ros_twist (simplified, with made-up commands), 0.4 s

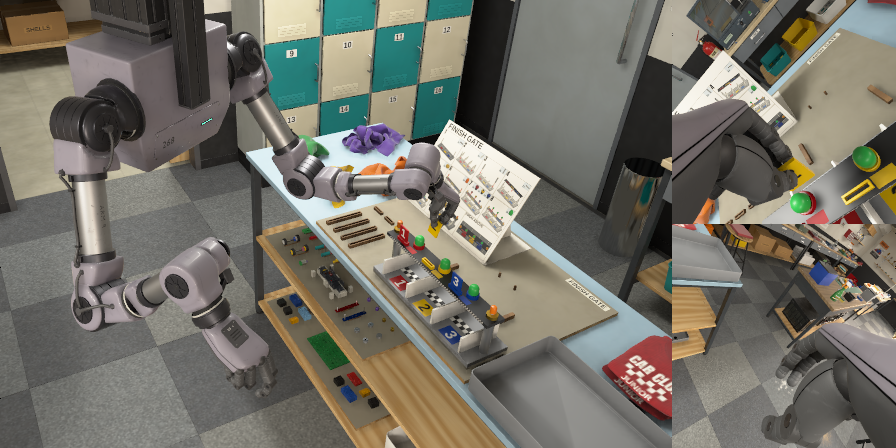R 481 -331 325, 0 0 -100, 100 0 0, 43, tips 15 18 124, 23 76 125, 5 76 125, -11 40 65, -27 38 59. L 525 415 250, -17 -4 -99, -50 -86 12, 0, tips 15 -40 124, 21 -54 125, 5 -54 125, -12 -42 57, -28 -39 51. Base. Camera 980 -952 1203, -40 72 -57, 86 51 4

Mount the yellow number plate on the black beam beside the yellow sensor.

right_twist: {linear: {x: 0.000, y: 0.000, z: 0.000}, angular: {x: 0.00, y: 0.00, z: 0.00}}
right_gripper: {position: 0.042}
right_thumb: {thumb_x: 0.000, thumb_y: 0.000, thumb_z: 0.000}
right_index: {index_x: 0.000, index_y: 0.000, index_z: 0.000}
right_middle: {middle_x: 0.000, middle_y: 0.000, middle_z: 0.000}
right_ring: {ring_x: 0.000, ring_y: 0.000, ring_z: 0.000}
right_little: {little_x: 0.000, little_y: 0.000, little_z: 0.000}
left_twist: {linear: {x: 0.037, y: -0.091, z: -0.101}, angular: {x: -0.01, y: 0.04, z: 0.00}}
left_gripper: {position: 0.000}
left_thumb: {thumb_x: 0.000, thumb_y: 0.000, thumb_z: 0.000}
left_index: {index_x: 0.000, index_y: 0.000, index_z: 0.000}
left_middle: {middle_x: 0.000, middle_y: 0.000, middle_z: 0.000}
left_ring: {ring_x: 0.000, ring_y: 0.000, ring_z: 0.000}
left_little: {little_x: 0.000, little_y: 0.000, little_z: 0.000}
cmd_vel: {linear: {x: 0.000, y: 0.000}, angular: {z: 0.000}}
